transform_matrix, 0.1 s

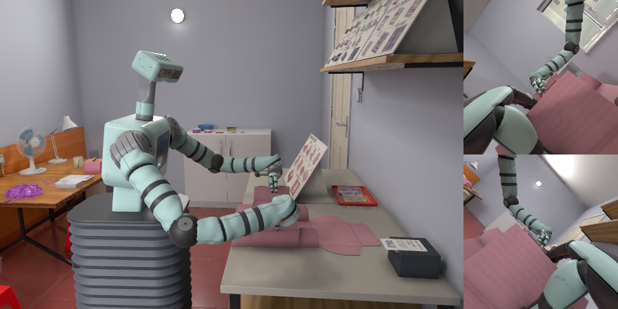R 520 -125 114, 1 58 -81, 1 81 58, 81, tips 13 -9 103, 18 89 104, 3 89 105. L 523 110 114, -1 -59 -81, 1 81 -59, 81, tips 13 7 103, 18 -87 105, 3 -90 105. Base. Camera 433 -1316 573, -5 98 -20, 100 5 -2
right matrix: -1.000 0.008 0.012 0.520 0.013 0.811 0.584 -0.125 -0.006 0.584 -0.812 0.114; gripper: 0.081; thumb: 0.013 -0.009 0.103; index: 0.018 0.089 0.104; middle: 0.003 0.089 0.105
left matrix: -1.000 0.010 -0.006 0.523 0.011 0.810 -0.587 0.110 -0.001 -0.587 -0.810 0.114; gripper: 0.081; thumb: 0.013 0.007 0.103; index: 0.018 -0.087 0.105; middle: 0.003 -0.090 0.105
base: 0.000 0.000 0.000

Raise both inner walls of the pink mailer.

right matrix: -1.000 0.008 0.012 0.520 0.013 0.809 0.587 -0.141 -0.005 0.587 -0.809 0.110; gripper: 0.074; thumb: 0.013 -0.004 0.104; index: 0.018 0.079 0.105; middle: 0.003 0.082 0.105
left matrix: -1.000 0.009 -0.006 0.523 0.011 0.808 -0.589 0.126 0.000 -0.589 -0.808 0.110; gripper: 0.073; thumb: 0.013 0.001 0.105; index: 0.018 -0.081 0.105; middle: 0.003 -0.083 0.105
